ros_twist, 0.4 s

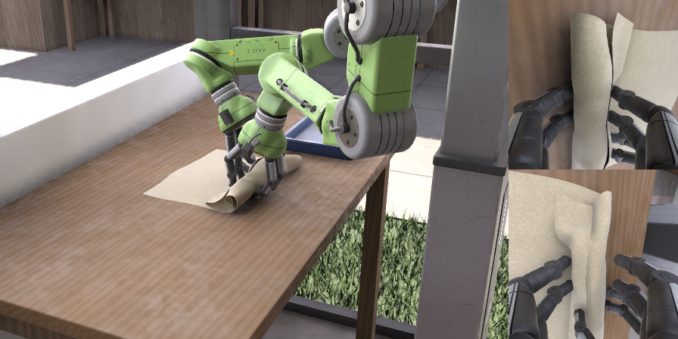R 325 -40 865, -59 5 -80, -80 0 59, 53, tips 18 -35 146, 18 34 147, -18 34 147, -18 -34 147. L 317 51 846, 31 -5 -95, 95 0 31, 36, tips 19 27 147, 18 -26 146, -18 -29 147, -18 25 146. Base. Camera -241 1179 1406, 40 -83 -39, -90 -44 0

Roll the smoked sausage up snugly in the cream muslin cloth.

right_twist: {linear: {x: -0.010, y: -0.003, z: 0.010}, angular: {x: 0.00, y: -1.12, z: 0.01}}
right_gripper: {position: 0.060}
right_thumb: {thumb_x: 0.000, thumb_y: 0.000, thumb_z: 0.000}
right_index: {index_x: 0.000, index_y: 0.000, index_z: 0.000}
right_middle: {middle_x: 0.000, middle_y: 0.000, middle_z: 0.000}
right_ring: {ring_x: 0.000, ring_y: 0.003, ring_z: 0.000}
left_twist: {linear: {x: 0.003, y: -0.001, z: 0.004}, angular: {x: 0.01, y: 1.23, z: 0.00}}
left_gripper: {position: 0.021}
left_thumb: {thumb_x: 0.000, thumb_y: 0.000, thumb_z: 0.000}
left_index: {index_x: 0.000, index_y: 0.000, index_z: 0.000}
left_middle: {middle_x: 0.000, middle_y: 0.000, middle_z: 0.000}
left_ring: {ring_x: 0.000, ring_y: 0.000, ring_z: 0.000}
cmd_vel: {linear: {x: 0.000, y: 0.000}, angular: {z: 0.000}}
